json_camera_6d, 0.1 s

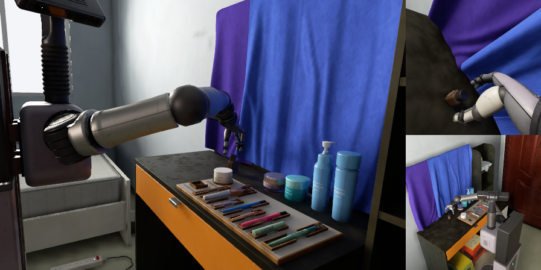R 108 54 985, -4 98 17, 70 -10 71, 68, tips 12 -1 105, 20 79 106, 5 79 105, -8 34 55. Base. Camera 1061, 3 -98 -18
{"arm": {"position": [0.108, 0.054, 0.985], "rotation": [-0.714, -0.150, 0.684, 0.699, -0.096, 0.709], "gripper": 0.068, "thumb": [0.012, -0.001, 0.105], "index": [0.020, 0.079, 0.106], "middle": [0.005, 0.079, 0.105], "ring": [-0.008, 0.034, 0.055]}, "base": [0.000, 0.000, 0.000]}

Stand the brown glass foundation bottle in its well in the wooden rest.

{"arm": {"position": [0.112, 0.055, 0.996], "rotation": [-0.682, -0.153, 0.715, 0.730, -0.095, 0.677], "gripper": 0.069, "thumb": [0.012, -0.001, 0.105], "index": [0.020, 0.080, 0.106], "middle": [0.005, 0.080, 0.105], "ring": [-0.008, 0.034, 0.055]}, "base": [0.000, 0.000, 0.000]}
